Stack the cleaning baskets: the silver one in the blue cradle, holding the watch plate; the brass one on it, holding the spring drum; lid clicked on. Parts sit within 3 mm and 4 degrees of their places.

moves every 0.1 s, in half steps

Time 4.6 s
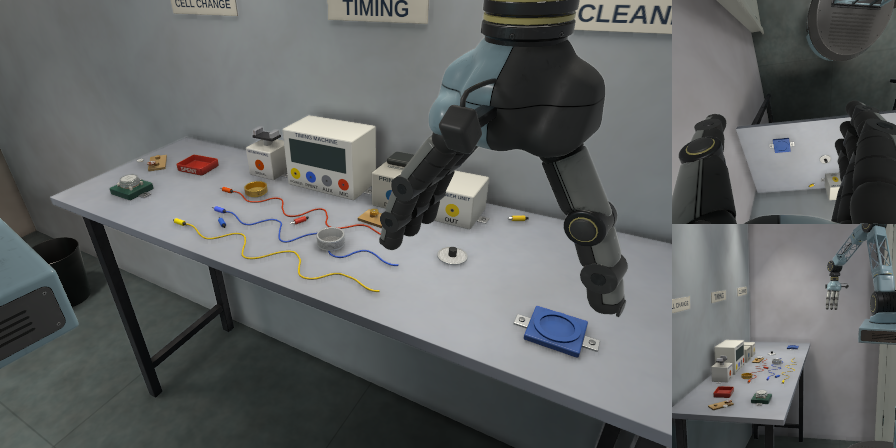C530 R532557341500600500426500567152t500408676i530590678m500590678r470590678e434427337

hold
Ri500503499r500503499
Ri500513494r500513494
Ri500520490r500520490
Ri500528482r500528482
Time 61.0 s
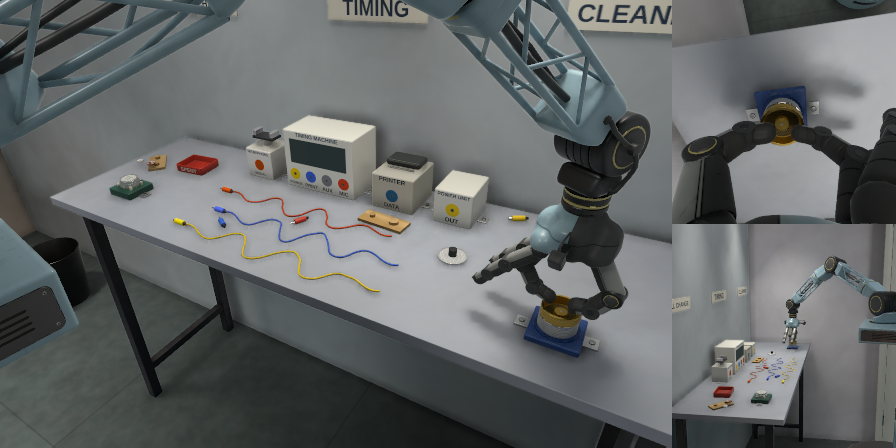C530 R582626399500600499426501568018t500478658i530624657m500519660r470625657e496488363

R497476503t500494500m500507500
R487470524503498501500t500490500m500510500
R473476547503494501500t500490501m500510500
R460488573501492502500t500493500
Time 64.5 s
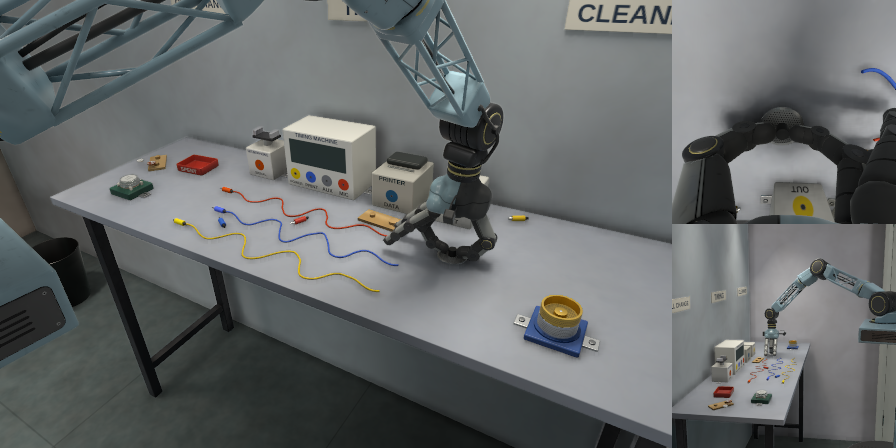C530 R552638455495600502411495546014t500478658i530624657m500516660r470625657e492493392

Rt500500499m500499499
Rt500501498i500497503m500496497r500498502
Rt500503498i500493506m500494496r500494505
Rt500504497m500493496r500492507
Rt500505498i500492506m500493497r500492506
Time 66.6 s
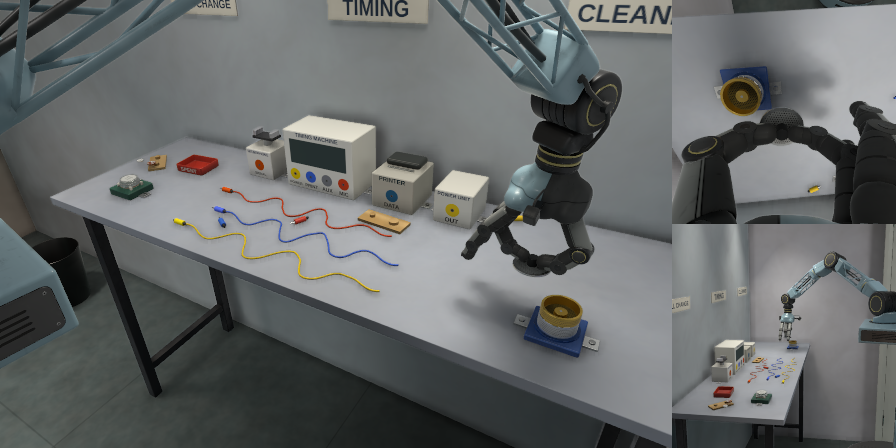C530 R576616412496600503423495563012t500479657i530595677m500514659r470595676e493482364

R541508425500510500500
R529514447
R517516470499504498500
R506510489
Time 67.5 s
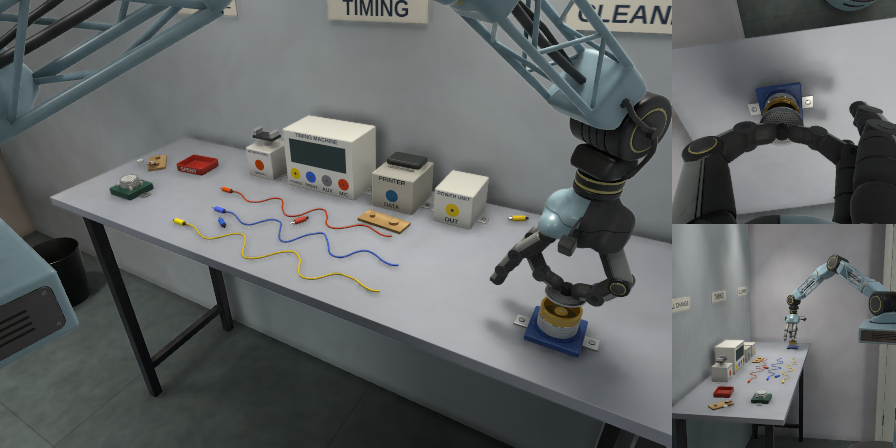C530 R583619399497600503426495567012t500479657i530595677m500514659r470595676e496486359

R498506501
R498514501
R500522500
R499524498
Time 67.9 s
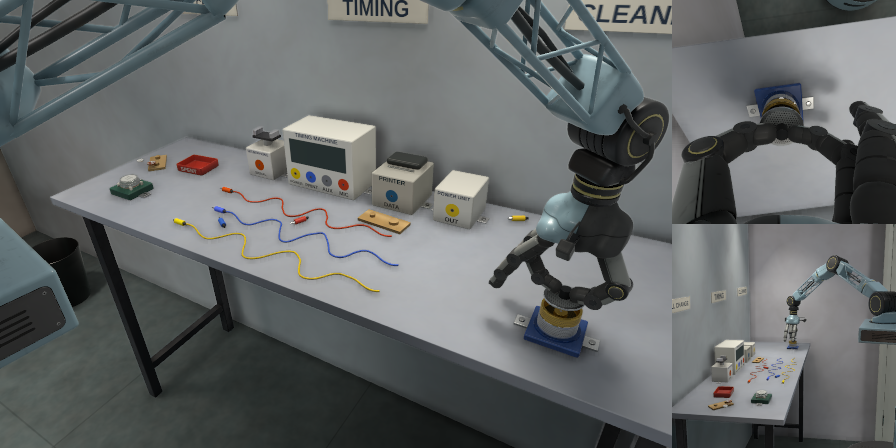C530 R583621399497600503426495567012t500479657i530595677m500514659r470595676e496488359

R499522498
R500516500
R501512502500500500500
R500512500
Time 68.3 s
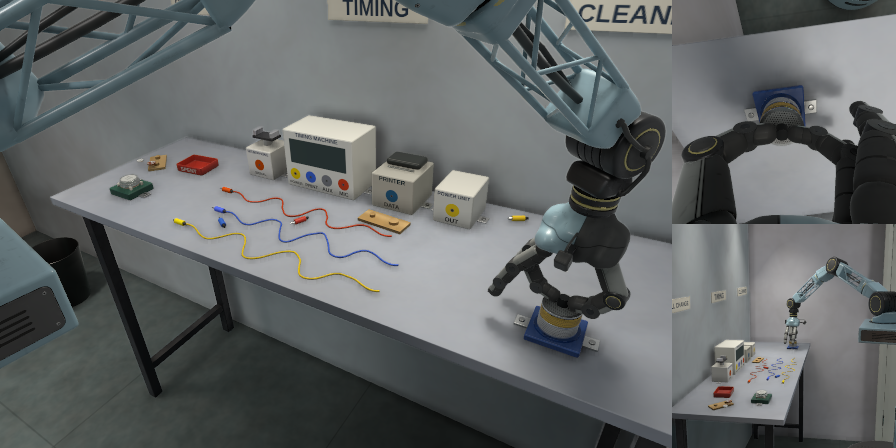C530 R583625399497600503426495567012t500479657i530595677m500514659r470595676e497490359

R500514500
R500518500
R498522501
R498524501
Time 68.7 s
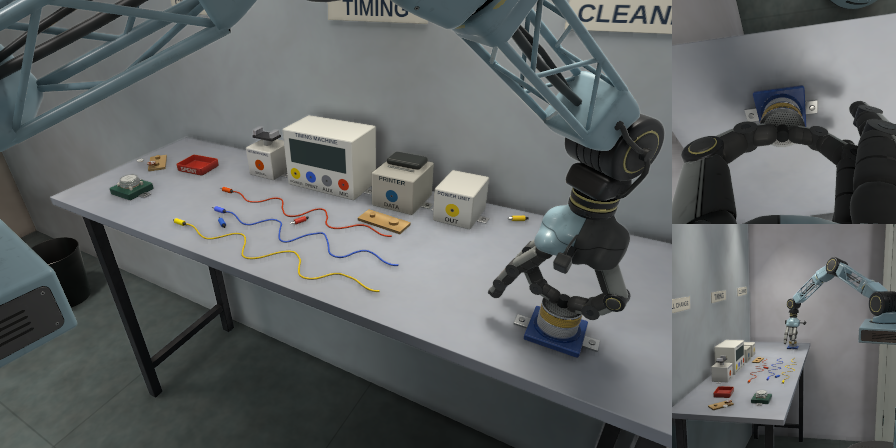C530 R583626399497600503426496567011t500480656i530595677m500514658r470595676e498490359

R498524501
hold
R498518501
R498510501
R498504501
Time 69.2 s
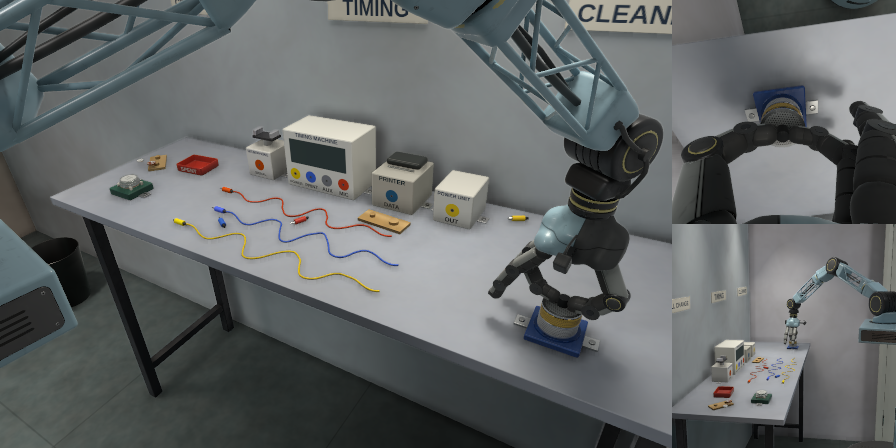C530 R583626399497600503426496567011t500480655i530595677m500515658r470595676e498490359

R498498501
R498494501
R498494501
R500494500
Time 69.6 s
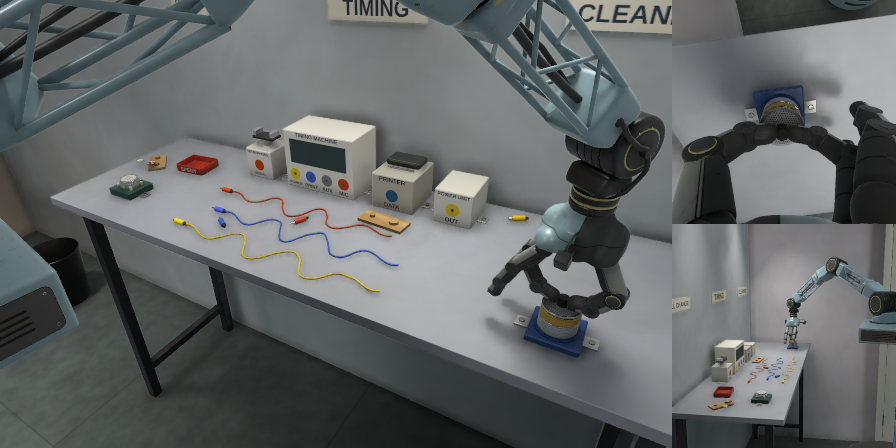C530 R582625399497600503426495567012t500479657i530595677m500514660r470595676e497490359

R500496500
hold
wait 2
R500494500
R500488500
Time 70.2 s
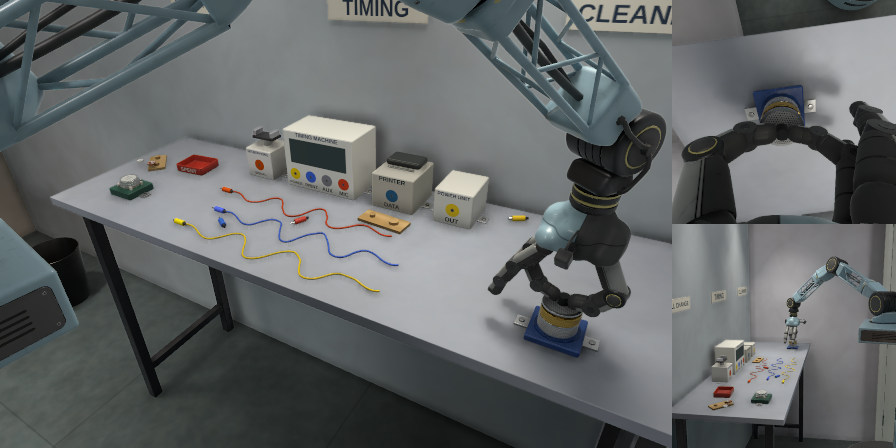C530 R583624399496600503426495567012t500479657i530595677m500514660r470595676e497489359

R500486500
R500490500
R500500500
R500506500
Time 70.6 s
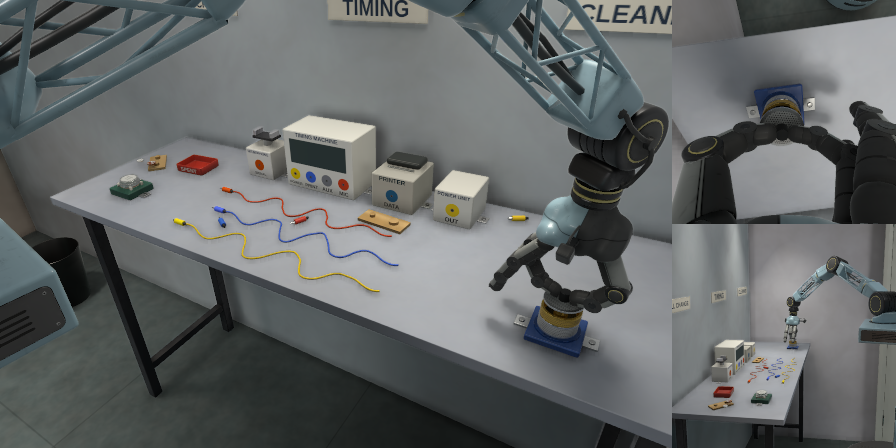C530 R583622399497600503426495567012t500479657i530595677m500514660r470595676e497488359

R500510500
R500510500
R500512500
R500510500
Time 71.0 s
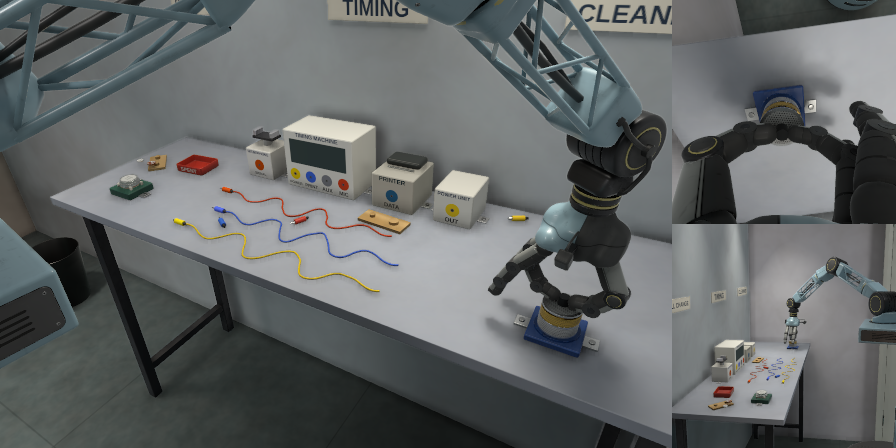C530 R583625399496600503426495567012t500479657i530595677m500514660r470595676e497490359

R500510500
R500512500
R500518500
R498522501
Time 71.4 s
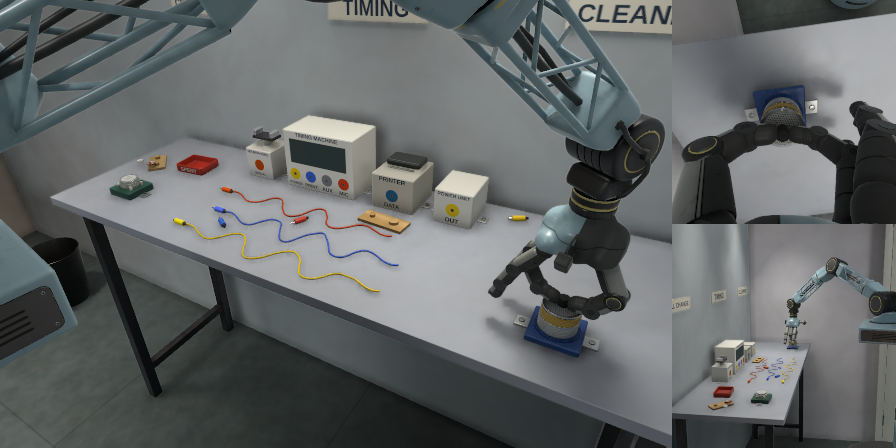C530 R583626399497600503426496567011t500480656i530595677m500514658r470595676e498491359

R498526501
R498528501
R498530501
R498530501
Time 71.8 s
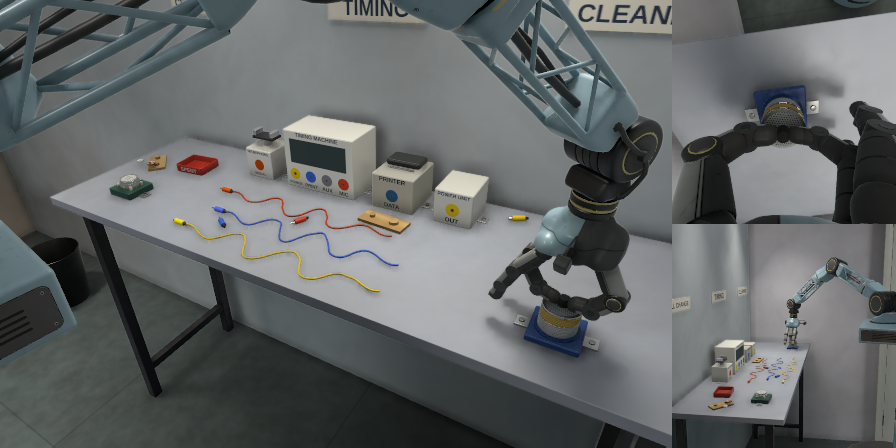C530 R583626399498600503426496568011t500480655i530595677m500515657r470595676e498491360

R496530502
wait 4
R496530502498500501500
R496528502496500500500
R495528502495500498500
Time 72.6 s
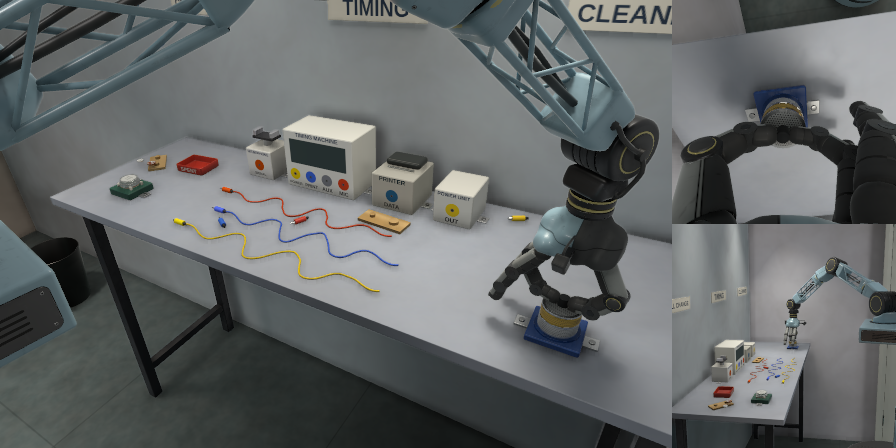C530 R583626399499600502426498568012t500480654i530595677m500515657r470595676e497490361

R495530502494500496500
hold
hold
hold
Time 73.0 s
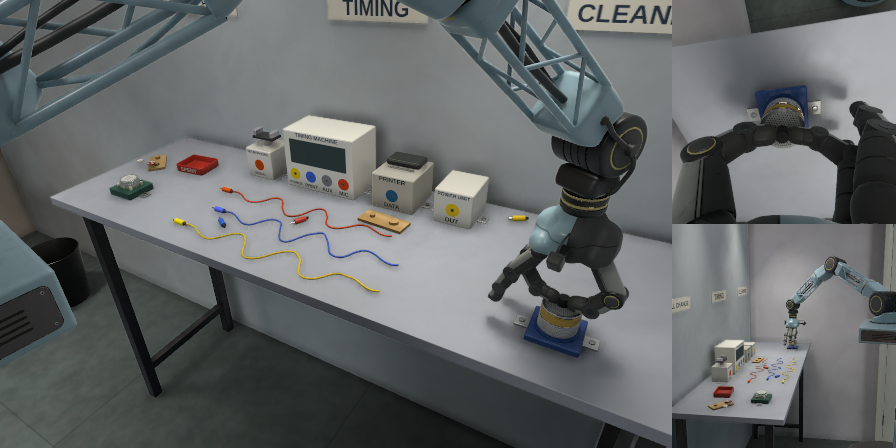C530 R583626399502600499427502568012t500480655i530595677m500514656r470595676e497489363

hold
hold
R497532499
R497534499502500504500
R496538500
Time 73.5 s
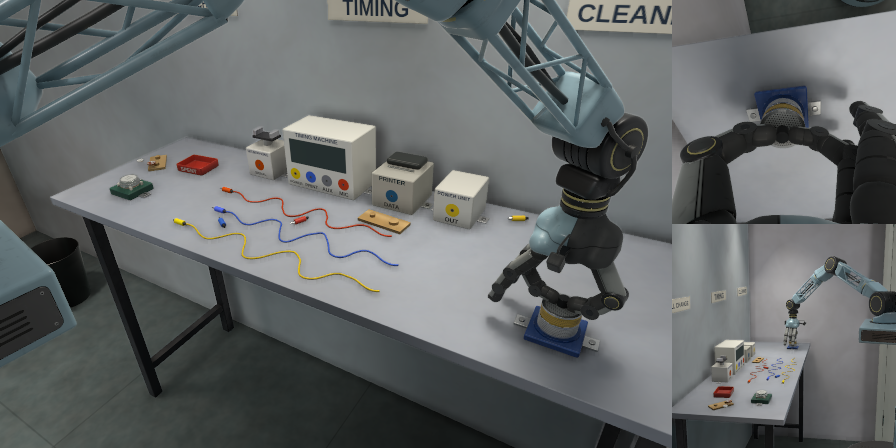C530 R583627399501600499426501568012t500480654i530595677m500514656r470595676e497489362

R496538502
R496538502
hold
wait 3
R496530502
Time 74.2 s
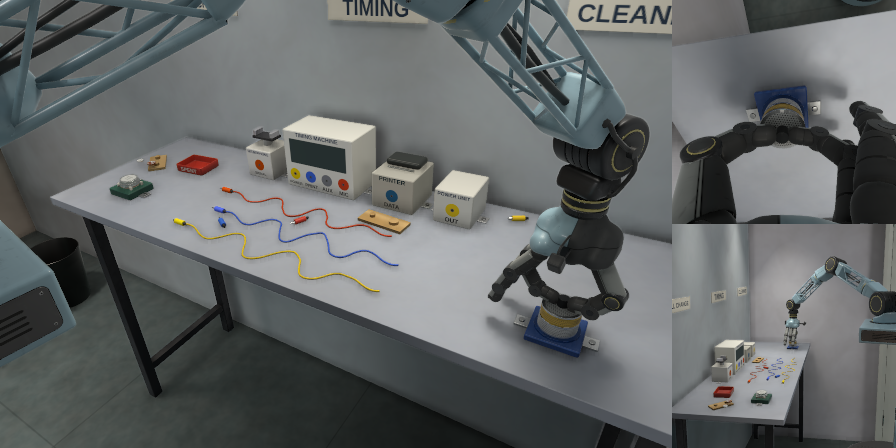C530 R583627399501600500427501568012t500480654i530595677m500515656r470595676e497489362

R496520502
R496512500
R497504499
R497500499
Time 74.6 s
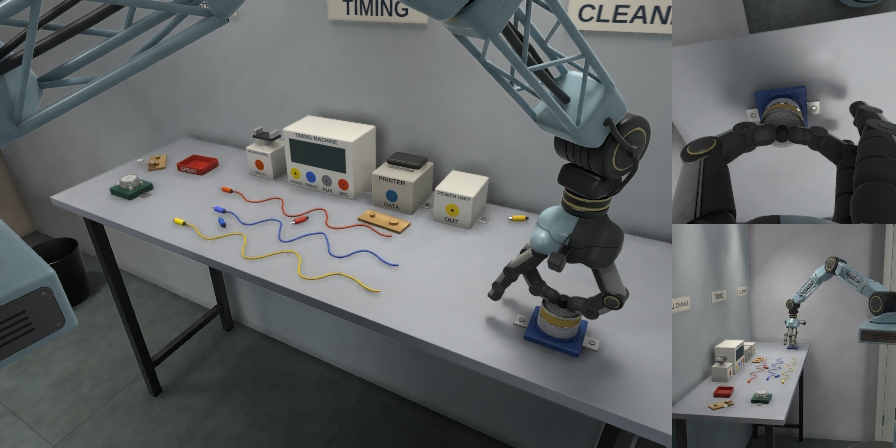C530 R583626399500600500426500568011t500479656i530595677m500514658r470595676e497489362

R498496501
R498494501
R498492501
hold
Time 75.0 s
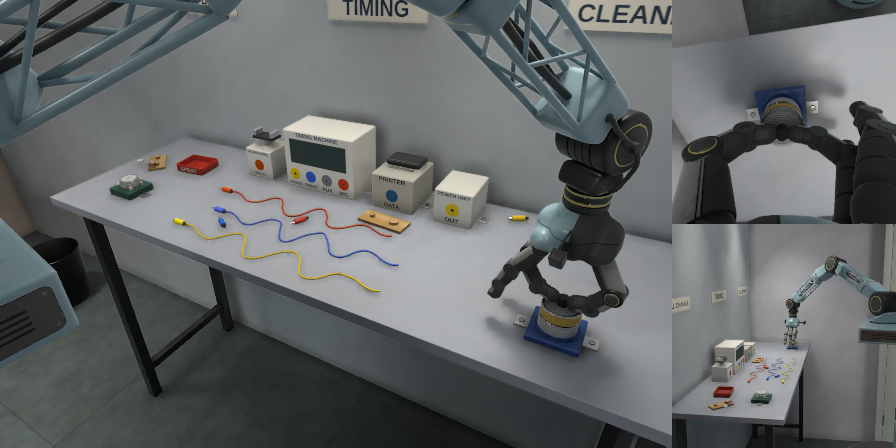C530 R582625399500600500426500568012t500479657i530595677m500514660r470595676e496488362

hold
hold
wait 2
R500504500
R500506500
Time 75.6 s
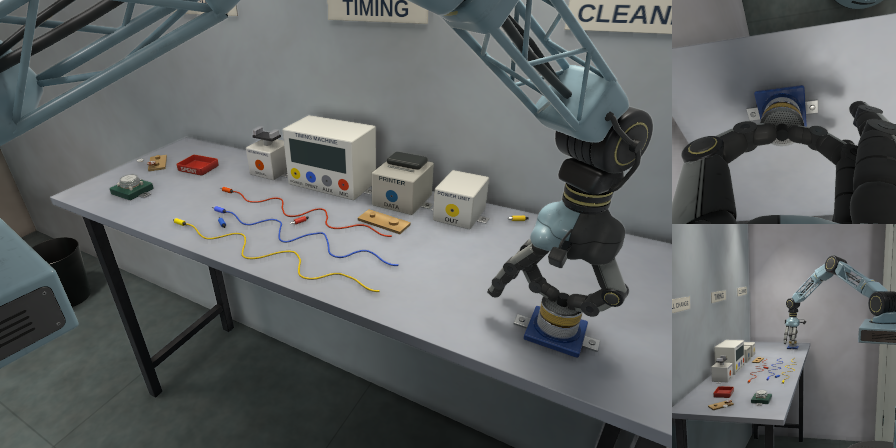C530 R582625399500600500426500568012t500479657i530595677m500514660r470595676e496488362

R499506498
hold
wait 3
R498500501t500502499m500496498
R498498501t500501500m500499500
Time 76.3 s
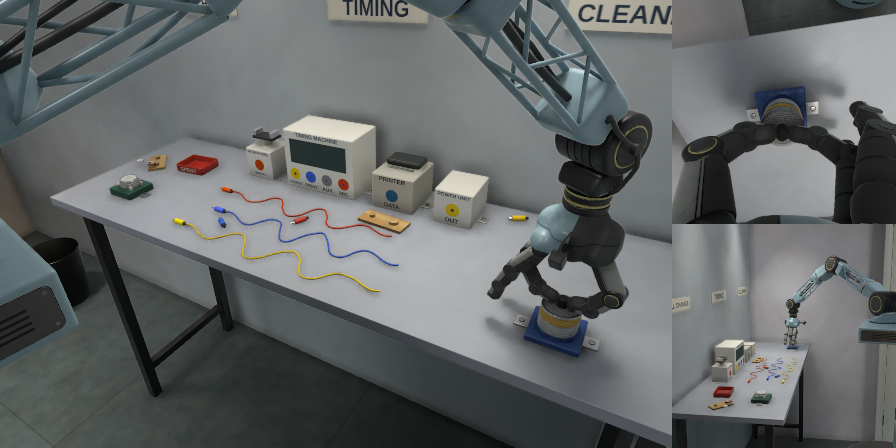C530 R582625399500600500427500568012t500479657i530595677m500514660r470595676e496488362

Rt500499500m500501500
R500498500t500499500
R500498500t500499500m500501500
R500494500t500498499
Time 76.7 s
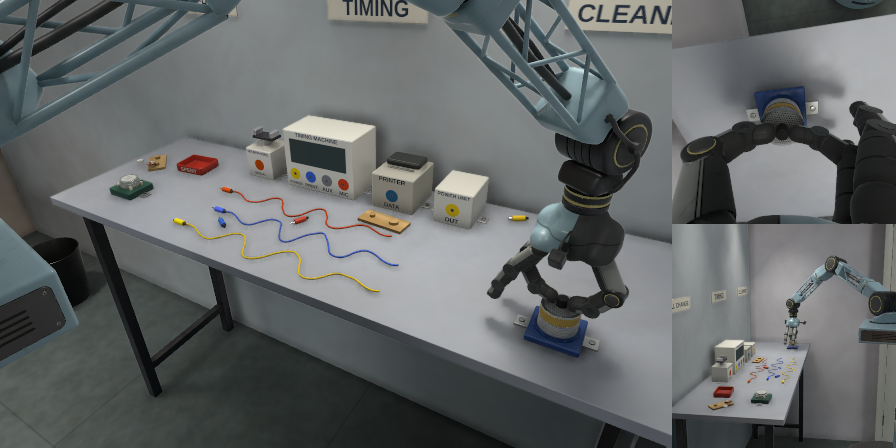C530 R582625399500600500426500568015t500478658i530595677m500516660r470595676e496488362

R500486500t500494500i500502499m500505500r500502499
R500476500t500492500i500516491m500511500r500515492
R500460500t500494501i500519489m500509500r500519489
R497442497t500498500i500519488r500519489
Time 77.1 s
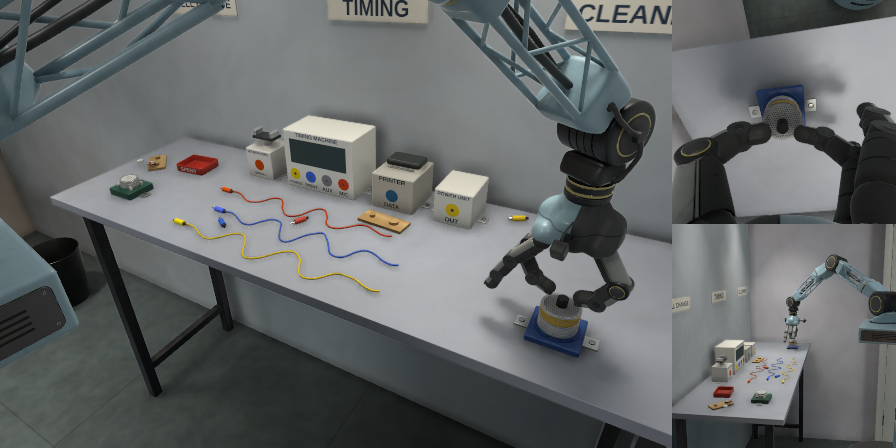C530 R582620399500600500426500568029t500472658i530606671m500524660r470607670e495485361

R491426491i500516489r500515489
R484418483t500501500i500512491r500511491
R482424480i500508493r500508493
R480438480
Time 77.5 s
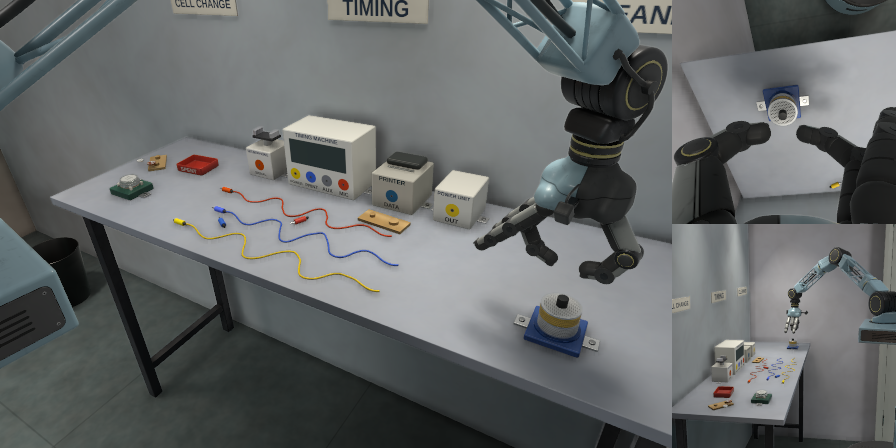C530 R580604396501600500427500568031t500472658i530622659m500526660r470622659e489474358

R486458484i500503497
R491474489
R495488494i500505496
Ri500505496
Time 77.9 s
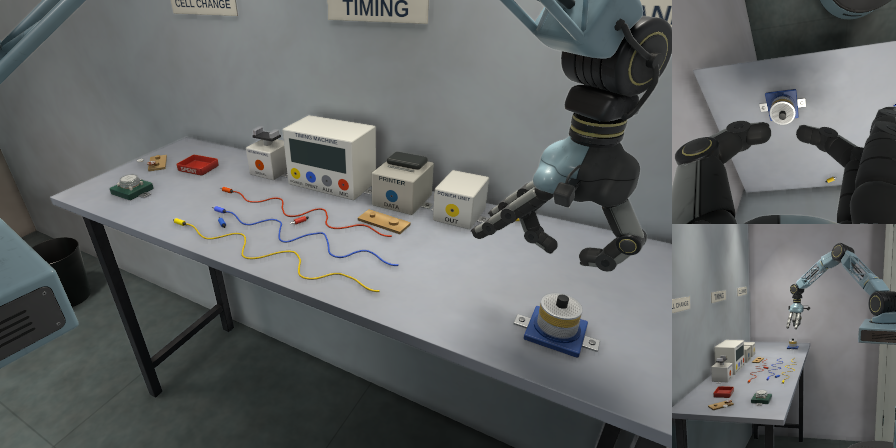C530 R577598394500600500426500568031t500472658i530621660m500526660r470624657e485469356

hold
hold
hold
hold
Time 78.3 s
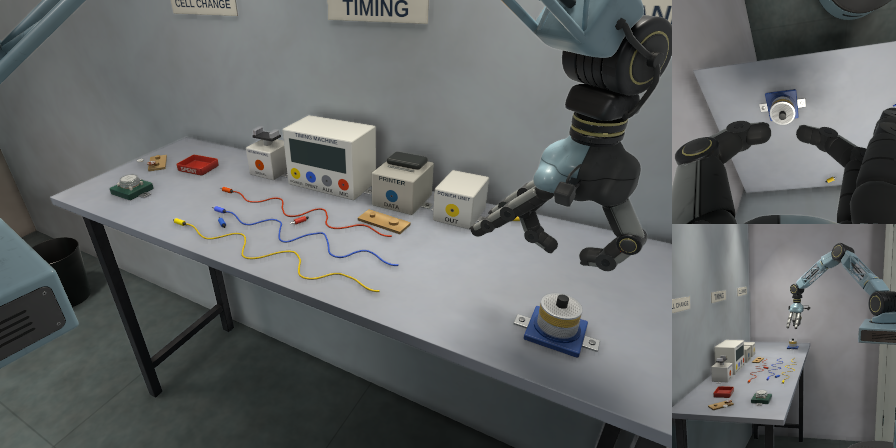C530 R577598394500600500426500568031t500472658i530624658m500526660r470624657e485469356

hold
hold
hold
hold
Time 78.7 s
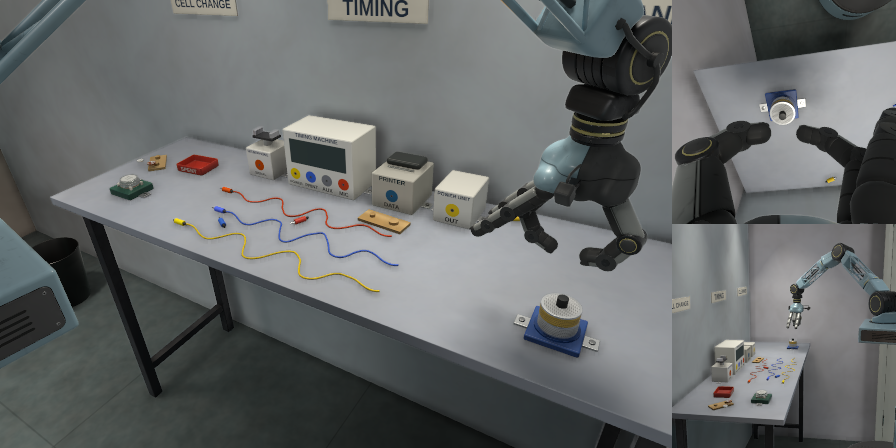C530 R577598394500600500426500568031t500472658i530623658m500526660r470624657e485469356

done
